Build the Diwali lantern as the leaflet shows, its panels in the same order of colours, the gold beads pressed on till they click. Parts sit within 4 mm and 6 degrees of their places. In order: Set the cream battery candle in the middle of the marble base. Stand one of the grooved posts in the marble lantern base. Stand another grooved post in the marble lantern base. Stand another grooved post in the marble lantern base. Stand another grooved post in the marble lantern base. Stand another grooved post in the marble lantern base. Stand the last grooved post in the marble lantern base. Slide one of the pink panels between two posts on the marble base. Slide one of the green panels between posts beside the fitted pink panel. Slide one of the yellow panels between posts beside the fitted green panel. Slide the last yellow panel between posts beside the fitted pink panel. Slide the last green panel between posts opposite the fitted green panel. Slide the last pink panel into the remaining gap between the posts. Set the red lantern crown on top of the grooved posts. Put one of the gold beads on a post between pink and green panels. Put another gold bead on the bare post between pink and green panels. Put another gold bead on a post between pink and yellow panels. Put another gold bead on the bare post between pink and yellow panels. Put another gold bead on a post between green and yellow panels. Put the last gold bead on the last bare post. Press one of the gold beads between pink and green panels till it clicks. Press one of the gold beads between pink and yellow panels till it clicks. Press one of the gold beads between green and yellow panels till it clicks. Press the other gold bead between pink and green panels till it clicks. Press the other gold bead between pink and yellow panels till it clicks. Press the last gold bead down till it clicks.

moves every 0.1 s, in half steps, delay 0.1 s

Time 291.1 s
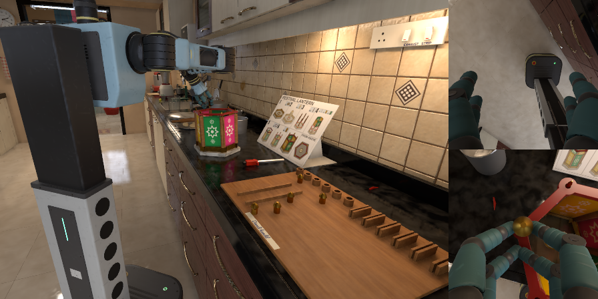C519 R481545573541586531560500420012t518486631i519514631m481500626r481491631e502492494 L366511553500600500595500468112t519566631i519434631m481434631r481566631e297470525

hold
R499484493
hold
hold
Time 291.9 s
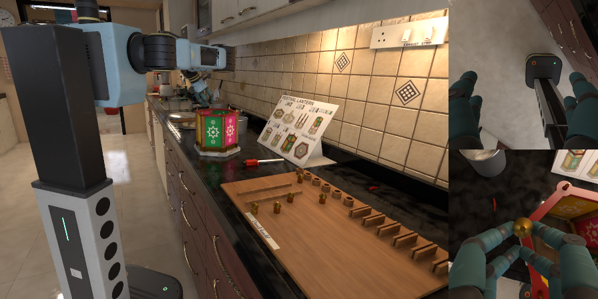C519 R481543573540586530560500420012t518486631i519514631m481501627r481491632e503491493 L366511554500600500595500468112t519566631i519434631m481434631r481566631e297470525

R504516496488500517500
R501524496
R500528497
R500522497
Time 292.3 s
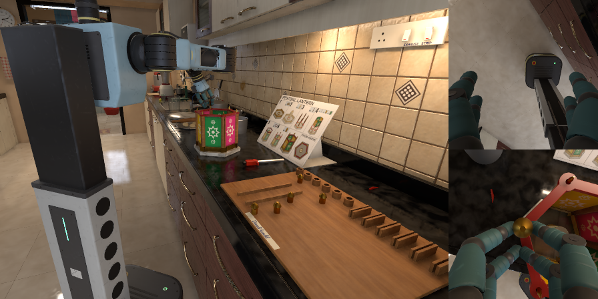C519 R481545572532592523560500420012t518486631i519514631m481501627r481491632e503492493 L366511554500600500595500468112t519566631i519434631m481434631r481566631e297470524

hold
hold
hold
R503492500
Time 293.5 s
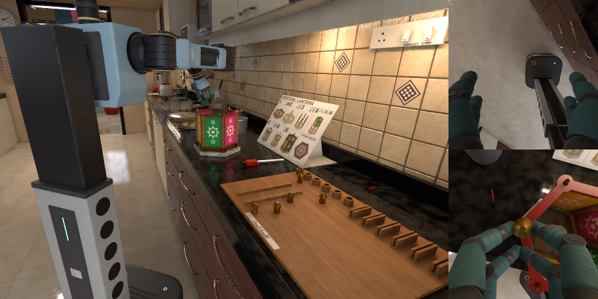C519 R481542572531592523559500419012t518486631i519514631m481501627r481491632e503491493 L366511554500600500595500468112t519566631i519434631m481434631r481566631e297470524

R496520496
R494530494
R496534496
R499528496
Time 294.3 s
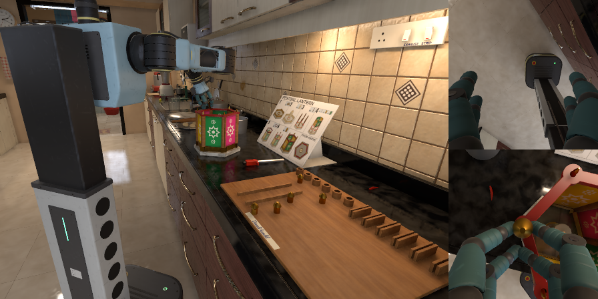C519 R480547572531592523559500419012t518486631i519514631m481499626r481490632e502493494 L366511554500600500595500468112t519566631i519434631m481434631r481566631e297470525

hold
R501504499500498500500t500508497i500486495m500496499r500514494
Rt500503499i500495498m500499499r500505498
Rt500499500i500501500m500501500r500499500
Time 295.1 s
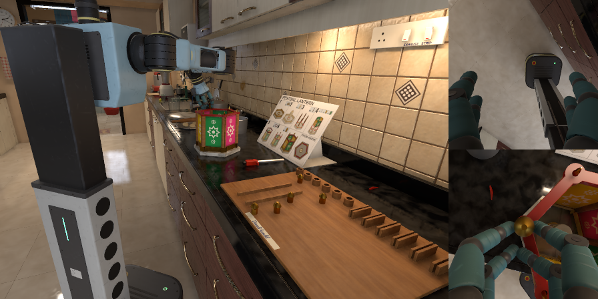C519 R480547572531592523559500420019t518482631i519518631m481499625r481486632e502493494 L366511554500600500595500468112t519566631i519434631m481434631r481566631e297470525

Ri500507499m500530506
R501498496t500497500i500505499m500533505r500495499
R504482496t500497500m500534504
R507458490m500535504
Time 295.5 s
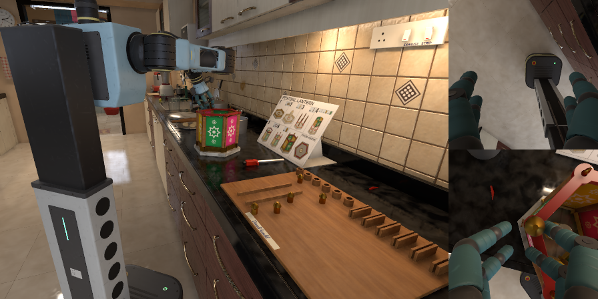C519 R480547573531592523559500420037t518477631i519531631m481511627r481477631e502493494 L366511554500600500595499468112t519566631i519434631m481434631r481566631e296470524

R520434475500504500500i500496500m500535503
R535422455500508503500i500495500m500528503
R557442426498516507500i500494500m500494501
R575472400498524510500m500482500
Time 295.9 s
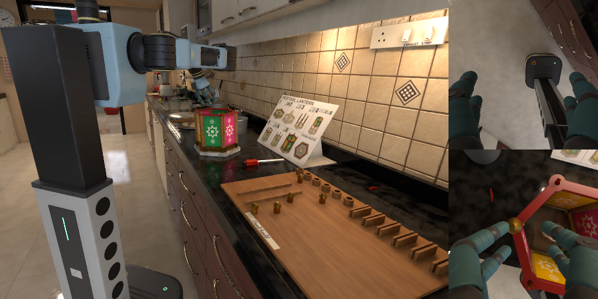C519 R482539570531592522558500418038t518475631i519529631m481544631r481475631e505490492 L366511554500600500595500468112t519566631i519434631m481434631r481566631e297470525

R593500377497530511500m500482500
R603512365498534513500
R606518359497534514500
R606520356497534514500m500497500
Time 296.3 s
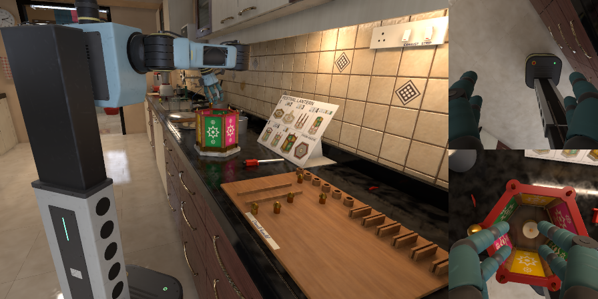C519 R492536557529594519548503413034t518475631i519526631m481529631r481475631e516489477 L366511554500600500595499468112t519566631i519434631m481434631r481566631e297470524

R605522358497536514500
R605526358497536514500
R603530359497536514500
R604532361497536514500
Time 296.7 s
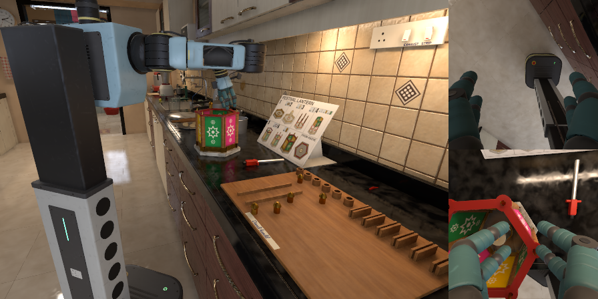C519 R511540533524596513529506405034t518475631i519525631m481525631r481475631e525490454 L366511554500600500595500468112t519566631i519434631m481434631r481566631e297470524

R604536361497536514500
R603540362496536513500
R600544362496534513500e477492378
R599548363496534513500e472492388
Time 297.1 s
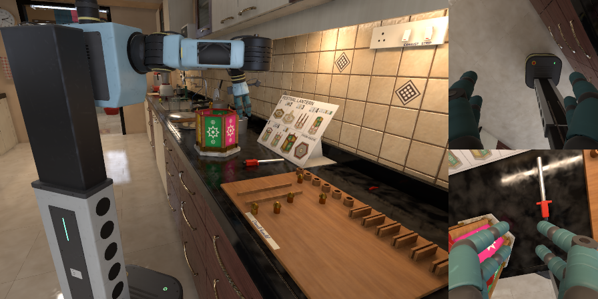C519 R527546512518598508510506401034t518475631i519525631m481525631r481475631e525489431 L366511554500600500595500468112t519566631i519434631m481434631r481566631e297470525

R599552366498534513500e469496402
R599554366498536513500
R597558367498536513500
R597560367498534513500
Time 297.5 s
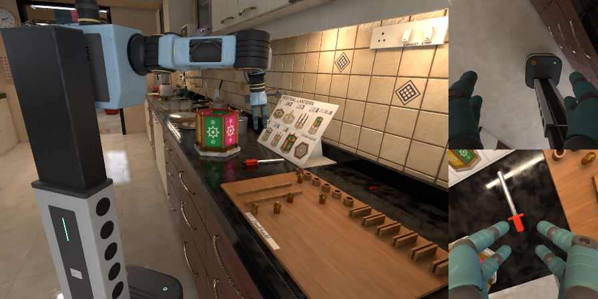C519 R542554491512599504492505400034t518475631i519525631m481525631r481475631e520488415 L366511554500600500595500468112t519566631i519434631m481434631r481566631e297470525

R597560367498534513500
R596562369498534513500
R593570374497534511500e495506489
R586582384498530510500
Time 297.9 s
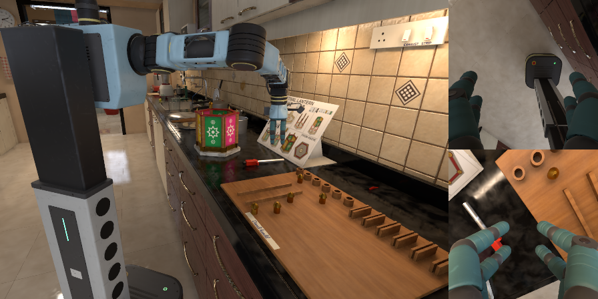C519 R557563471505600502474503404034t518475631i519525631m481525631r481475631e516486407 L366511554500600500595500468112t519566631i519434631m481434631r481566631e297470525

R564592414497522506500
R541594444
R518570472
R506540489
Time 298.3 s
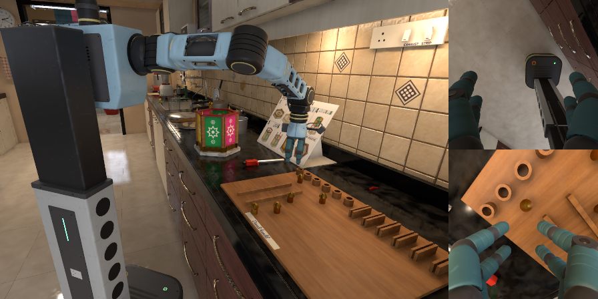C519 R568577456499600500461500408034t518475631i519525631m481525631r481475631e518488409 L367511554500600500595500468112t519566631i519434631m481434631r481566631e297470525

R499516496
hold
hold
hold
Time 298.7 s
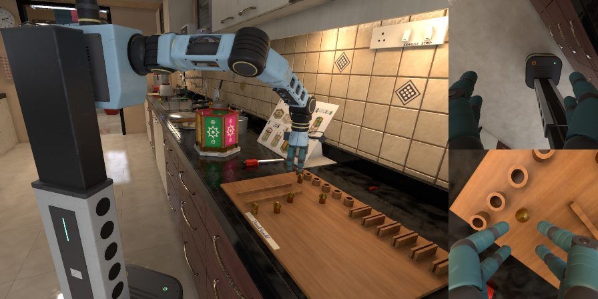C519 R569582455500600500460500408034t518475631i519525631m481525631r481475631e519489411 L366511554500600500595500468112t519566631i519434631m481434631r481566631e297470525

hold
hold
R496498501
R493496501
hold
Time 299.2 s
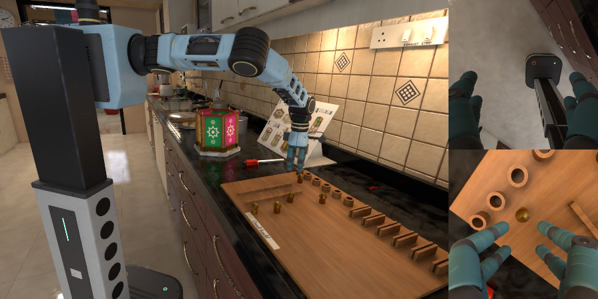C519 R569582455500600500460500408034t518475631i519525631m481525631r481475631e519489411 L367511554500600500595500468112t519566631i519434631m481434631r481566631e297470525

hold
hold
hold
R501498496503484509500
R502496493504466518500
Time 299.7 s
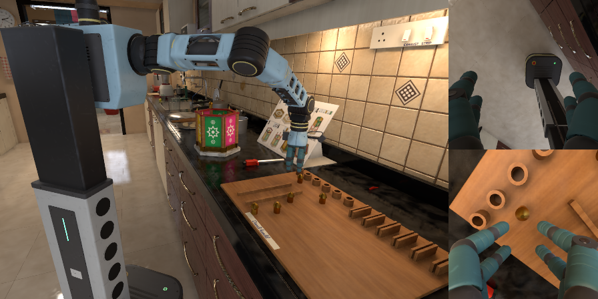C519 R569582455500600500460500408034t518475631i519525631m481525631r481475631e518489411 L367511554500600500595500468112t519566631i519434631m481434631r481566631e297470525

R506494489505446528500
R507494487505432534500
R507494487506430535500
R504494490507438530500
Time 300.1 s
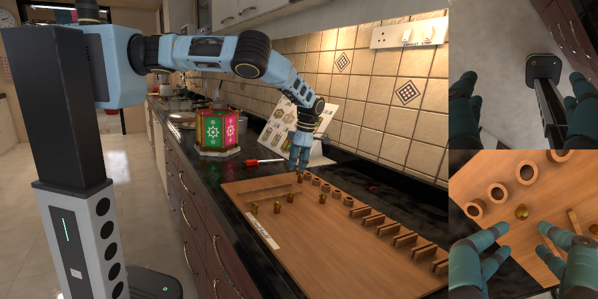C519 R569582453486599500487498401034t518475631i519525631m481525631r481475631e520490415 L366511554500600500595500468112t519566631i519434631m481434631r481566631e297470525

R503494494505456520500
hold
hold
hold
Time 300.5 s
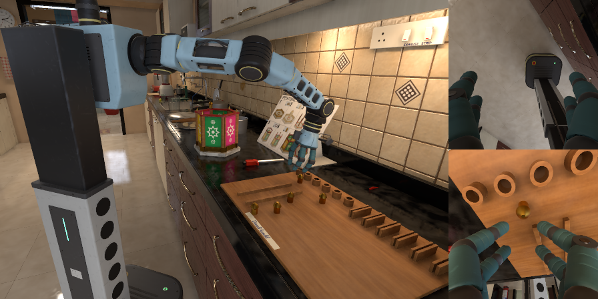C519 R570581453475597498510500401034t518475631i519525631m481525631r481475631e523492422 L367511554500600500595500468112t519566631i519434631m481434631r481566631e297470525

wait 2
R499498499500500500500
hold
R497508497
R497526497499500501500
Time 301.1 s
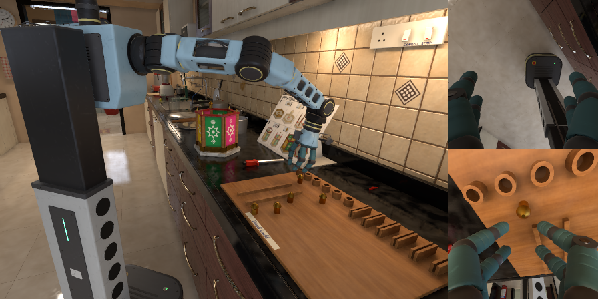C519 R570581452475597498511500401034t518475631i519525631m481525631r481475631e523492423 L367511554500600500595500468112t519566631i519434631m481434631r481566631e297470525

R497540497
R497550500
R499548499
R496542499
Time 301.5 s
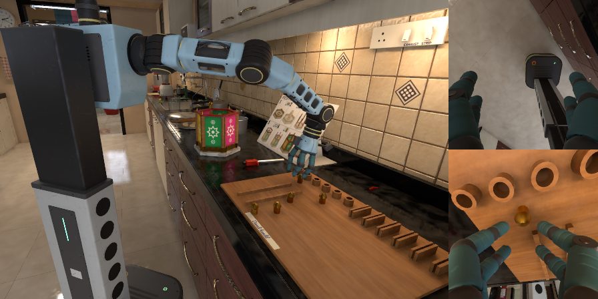C519 R570587452474596497511500401034t518475631i519525631m481525631r481475631e524494427 L367511554500600500595500468112t519566631i519434631m481434631r481566631e297470525

R497530497
R496518499
hold
hold
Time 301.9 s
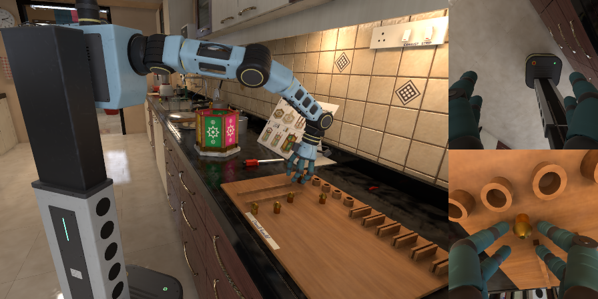C519 R570592452474596497511500401034t518475631i519525631m481525631r481475631e524497430 L367511554500600500595500468112t519566631i519434631m481434631r481566631e297470525

Rt500505500i500496500m500494500r500504500
hold
R499498499t500505500i500496500m500494500r500504500
Rt500505500i500496500m500494500r500504500
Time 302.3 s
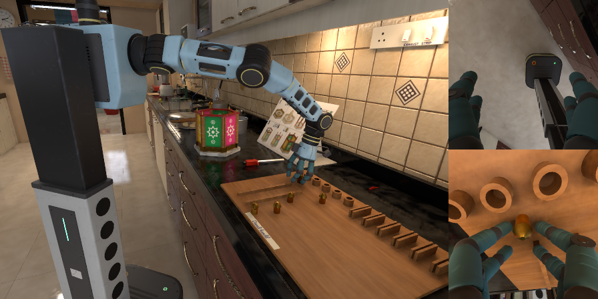C519 R570592452474596497511500401027t518479631i519522631m481520631r481478631e524497431 L367511554500600500595500468112t519566631i519434631m481434631r481566631e297470525

Rt500505500i500496500m500494500r500504500
Rt500505500i500496500m500494500r500504500
Rt500505500i500496500m500494499r500504500
Rt500505500i500496500m500494500r500504500
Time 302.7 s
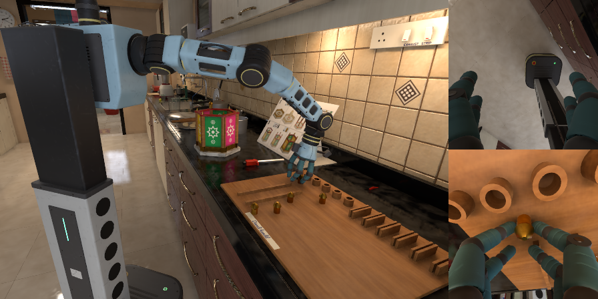C519 R570592452474596497511500401017t518485631i519518631m481514631r481482631e524497431 L367511554500600500595500468112t519566631i519434631m481434631r481566631e297470525

Rt500499500i500501500m500495500r500504500
Rt500499500m500495500r500504500
Rm500495500r500504501
Rm500496500r500504500
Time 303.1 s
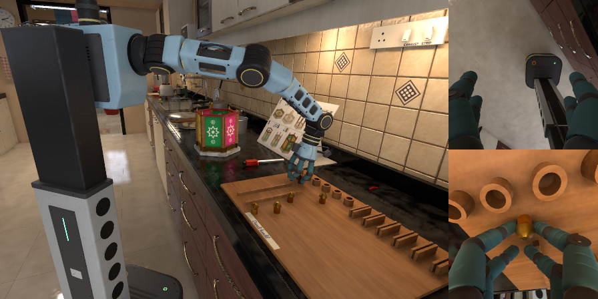C519 R570592452474596497511500401018t518485631i519519631m481508631r481487631e524497431 L367511554500600500595500468112t519566631i519434631m481434631r481566631e297470525

Rr500505500
Rr500505500
Rr500505500
Rt500502499m500498499r500502499
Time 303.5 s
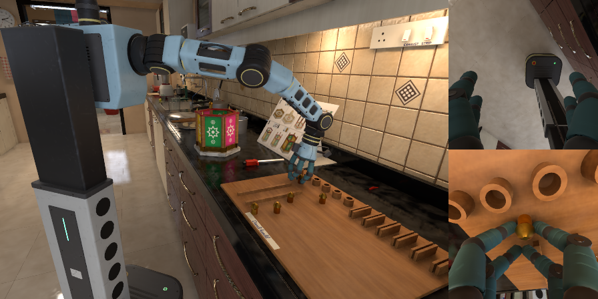C519 R570592452474596497511500401018t518485631i519519631m481505631r481491631e524497431 L367511554500600500595500468112t519566631i519434631m481434631r481566631e297470525

Rt500506498i500493498m500492496r500507496
Rt500510497i500487496m500486493r500513494
Rt500511496i500483494m500483491r500516492
hold
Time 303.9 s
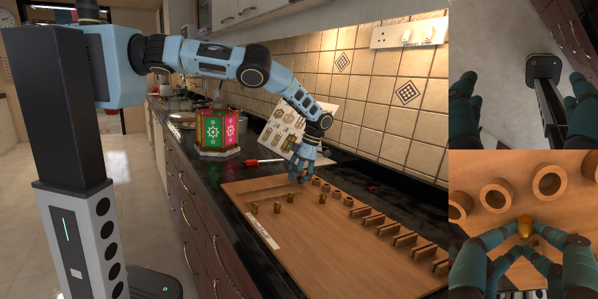C519 R570592452474596497511500401013t518488631i519518631m481504631r481493631e524497431 L367511554500600500595500468112t519566631i519434631m481434631r481566631e297470525

hold
hold
R497478500
R494454503
R481424515500502500500
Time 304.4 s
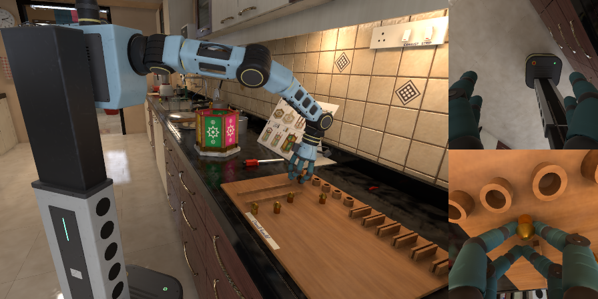C519 R570592452474596497511500401013t518488631i519517631m481504631r481493631e524497430 L367511554500600500595500468112t519566631i519434631m481434631r481566631e297470525

R465402533500504500500
R442388558500506500500
R424384579500508500500e477478436
R409388596500510500500e481488452
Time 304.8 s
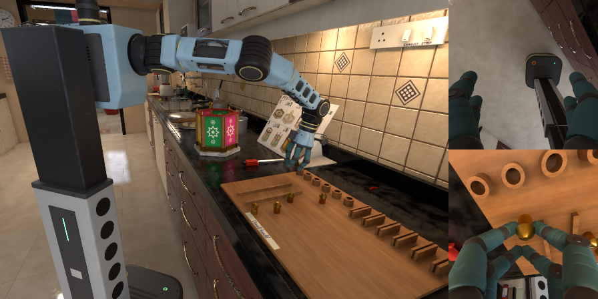C519 R566579457474596497509500400013t518488631i519517631m481504631r481493631e522492421 L367511554500600500595500468112t519566631i519434631m481434631r481566631e297470525

R399394606500512500500e486494471
R390406614500512500500e495496491
R386416618500512500500e504498510
R382428622501512501500e511500528
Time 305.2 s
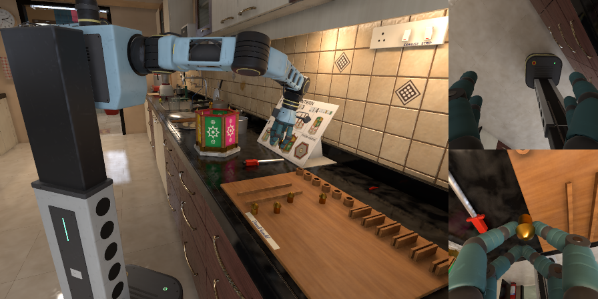C519 R552563472475597499504500400013t518488631i519517631m481504631r481493631e520490415 L366511554500600500595500468112t519566631i519434631m481434631r481566631e297470525

R379436625500512503500
R376442628500512503500
R374444629500512503500
R375446626500512503500
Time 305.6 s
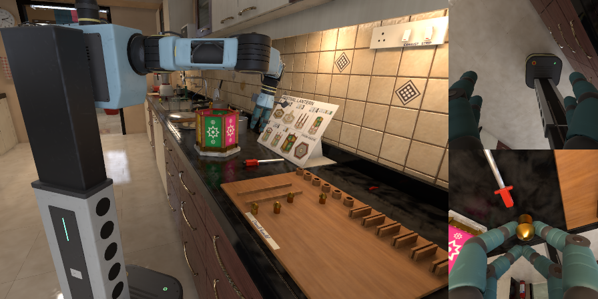C519 R537554489475597500498500400013t518488631i519517631m481504631r481493631e522490420 L366511554500600500595500468112t519566631i519434631m481434631r481566631e297470525

R375446626501512501500
R375446626501512501500
R379446625501512501500e508488618
R388450614501512501500e501484613 Le500498500
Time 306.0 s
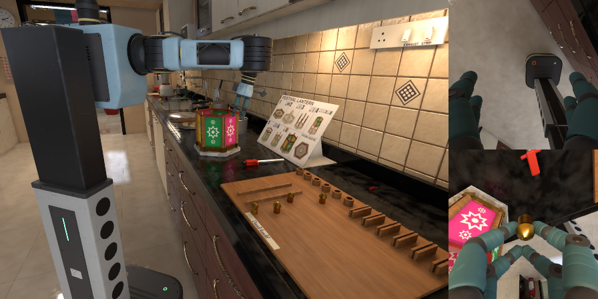C519 R516545511475597502491499400013t518488631i519517631m481504631r481493631e525489434 L366511554500600500595500468112t519566631i519434631m481434631r481566631e297470525

R405458597501510501500
R434472564
R463484533501504501500
hold
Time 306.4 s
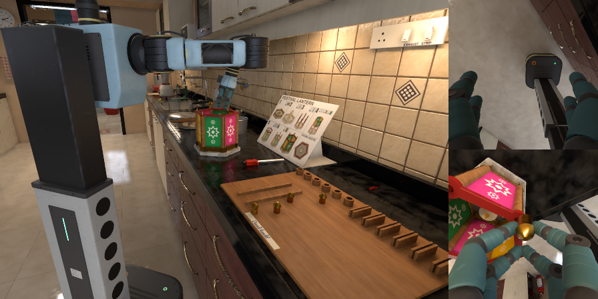C519 R501538528475597503486499401013t518488631i519517631m481504631r481493631e525487450 L366511554500600500595500468112t519566631i519434631m481434631r481566631e297470525

hold
R499498499
hold
R500502500
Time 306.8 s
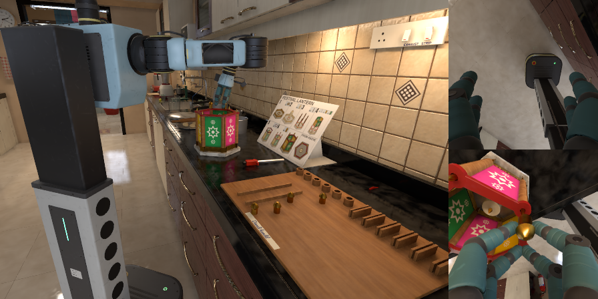C519 R499537529474597504485500401013t518488631i519517631m481504631r481493631e525487451 L366511554500600500595500468112t519566631i519434631m481434631r481566631e297470524

R497514503
R496526504503500500500
R496536504
R496538501
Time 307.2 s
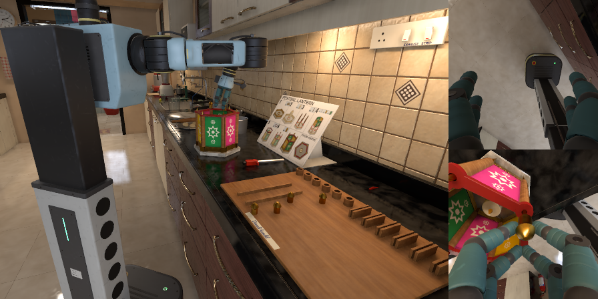C519 R499540530474597504485500401013t518488631i519517631m481504631r481493631e525487452 L366511554500600500595500468112t519566631i519434631m481434631r481566631e297470525

R497528500
hold
hold
hold
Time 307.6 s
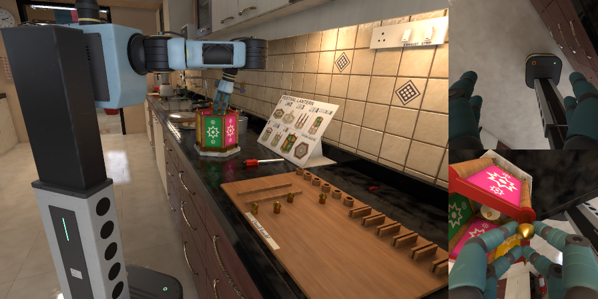C519 R498544530474596505485501401013t518488631i519517631m481504631r481493631e525488452 L366511554500600500595500468112t519566631i519434631m481434631r481566631e297470525

hold
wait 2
R500500497
R501500496
hold
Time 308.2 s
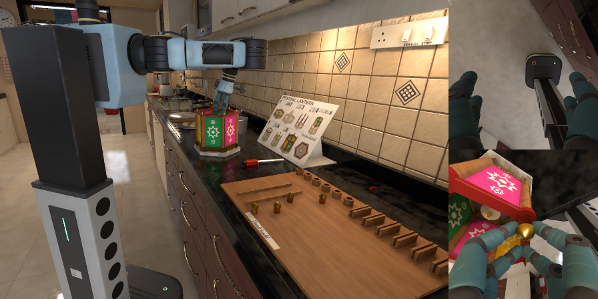C519 R498544530474596505485501401013t518488631i519517631m481504631r481493631e525489452 L366511554500600500595500468112t519566631i519434631m481434631r481566631e297470525

hold
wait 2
Rt500505498i500492497m500492496r500508496
R499498499t501500500i500501500m500501500r500501500
Rt500498500i500502500m500502500r500498500
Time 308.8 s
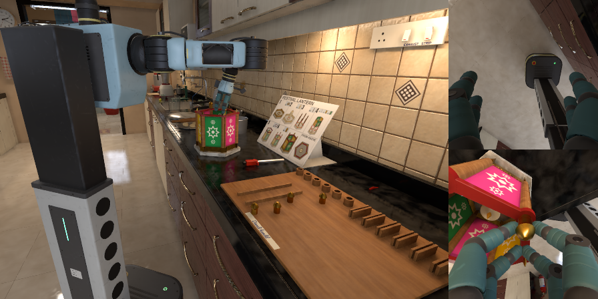C519 R499544530474597505485501401013t518488631i519517631m481504631r481492631e525489452 L366511554500600500595500468112t519566631i519434631m481434631r481566631e297470525

Rt500496500i500504500m500504500r500496500
Rt500490500i500509500m500514500r500487500
Ri500509500m500515500
Rt500495500i500503500
